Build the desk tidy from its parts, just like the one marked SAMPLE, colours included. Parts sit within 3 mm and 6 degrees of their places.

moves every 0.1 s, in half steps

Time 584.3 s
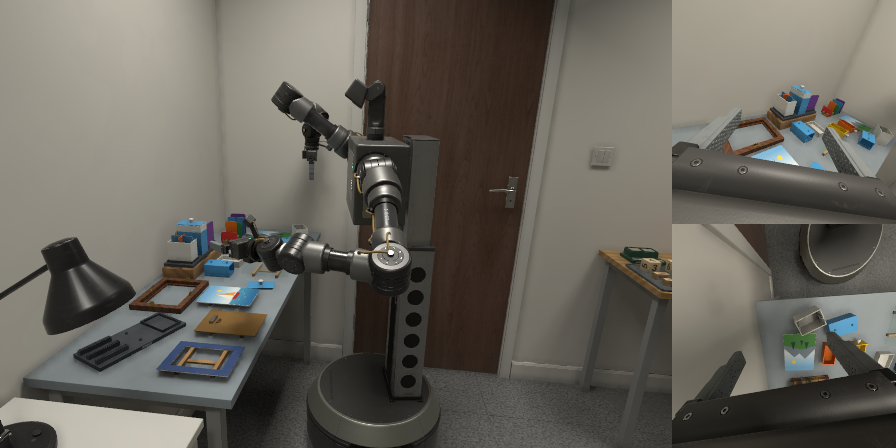C516 R474587749500600500504500400110e451498694 L424601551430509571571500570110e535595486

L500500500500500500464
L486508495502490497500
L462520488504476491500
L446528487505468486500
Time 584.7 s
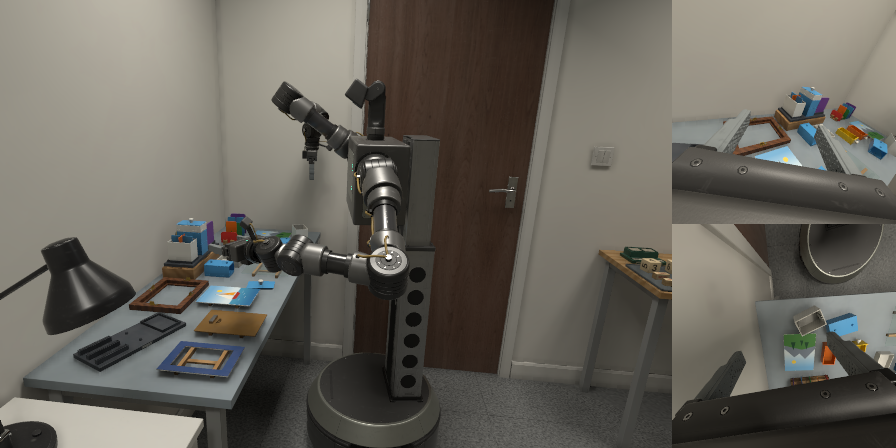C516 R474587749500600500504500400110e451498694 L418604549423511563563495578080e534598487

L444534490504468483500
L445540498505468482500
L448544508505468479500
L452550520504470476500
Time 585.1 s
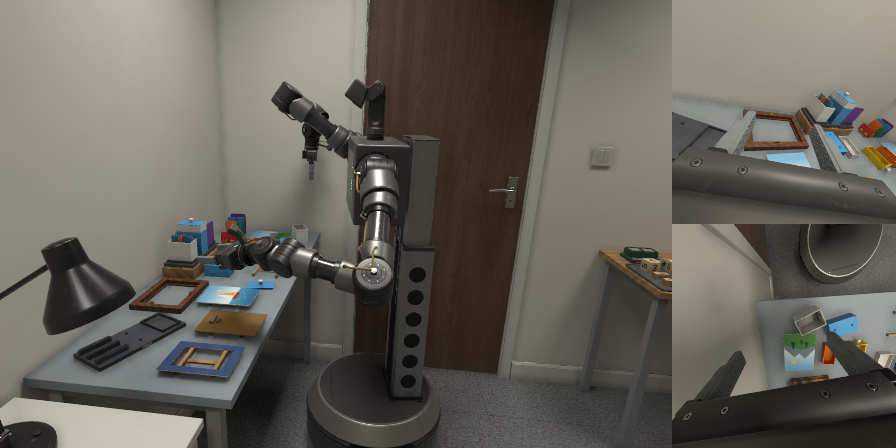C516 R474587749500600500504500400110e451498694 L407613549413521544542485590074e526608493

L454554531504472473500
L456558550501474471500
L460558565499476470500
L468558578499482470500
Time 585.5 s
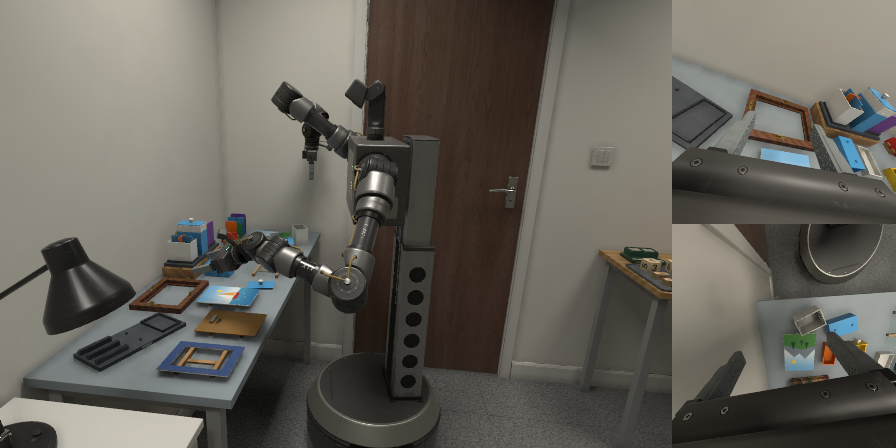C516 R474587749500600500504500400110e451498694 L397625561412539528520477595074e511618505

L474556587499486470500
L479550593496488471500
L486544597493492471500
L491538601492496473500e415514592
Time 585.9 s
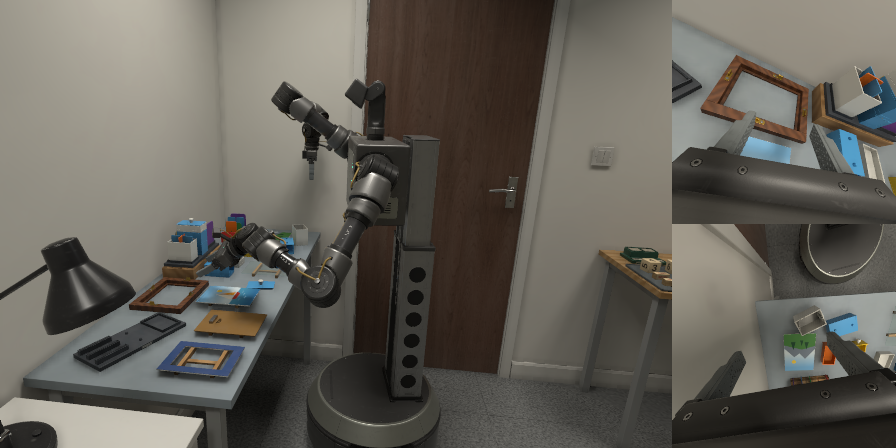C516 R474587749500600500504500400110e451498694 L393636582421558520508477597074e493623521

L496534604491498474500e418512604
L502528606488500475500e422508616
L505522605487502476500e428504632
L509514603485504480500e441504649
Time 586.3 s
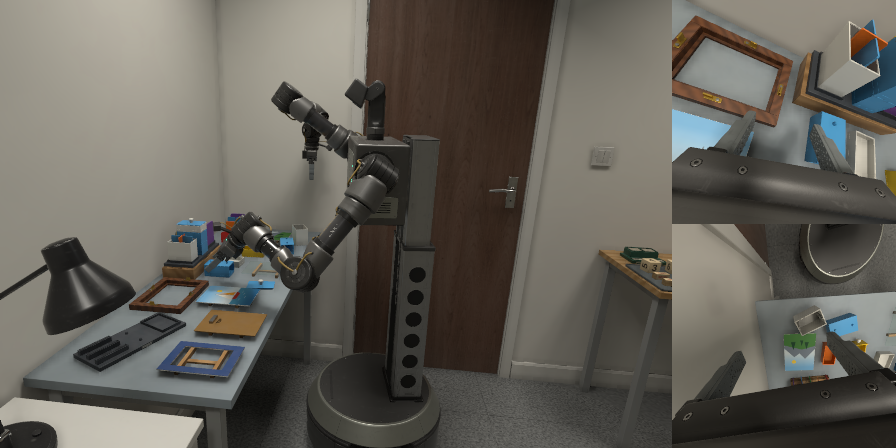C516 R474587749500600500504500400110e451498694 L394642604432572515505484599074e477625546

L512506598483506483500e473516683
L516498596481506485500e510520707
L525496600480508484500e527510692
L525498583480506486500e517494616
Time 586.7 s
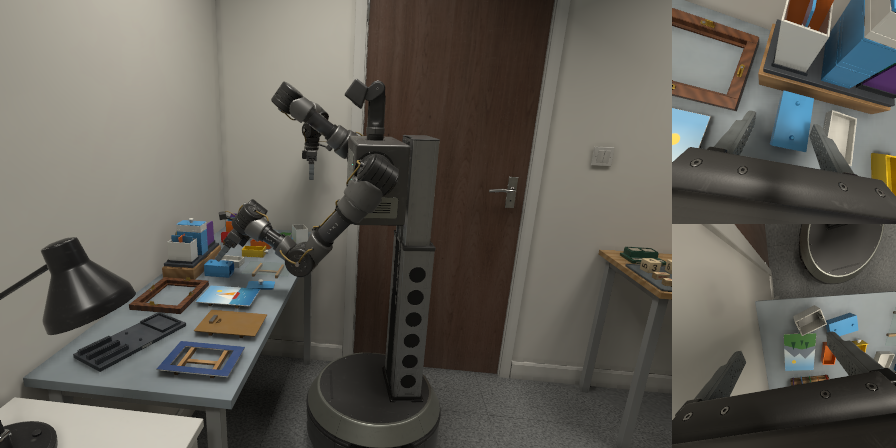C516 R474587750500600500504500400110e451498694 L398641626441581508510497599074e476628585

L510512546488504492500e495492518
L493522510e483496461
L492518494
hold
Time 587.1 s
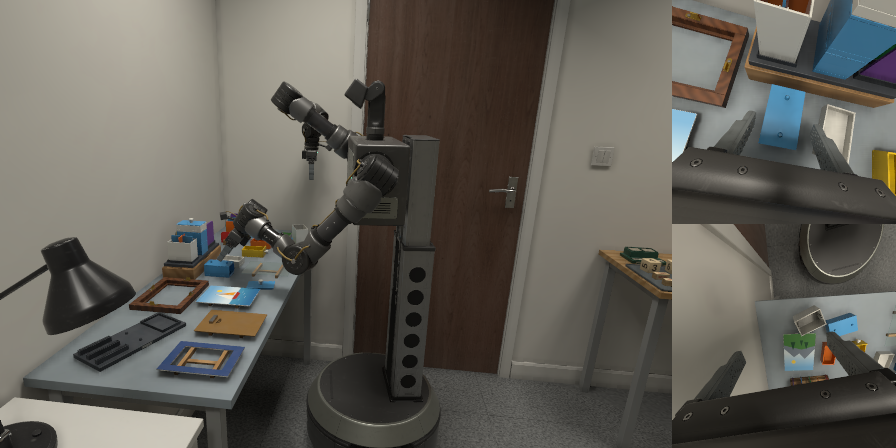C516 R473587749500600500504500400110e451498694 L397644629443582506510500599074e474626585

hold
L502500501
hold
hold
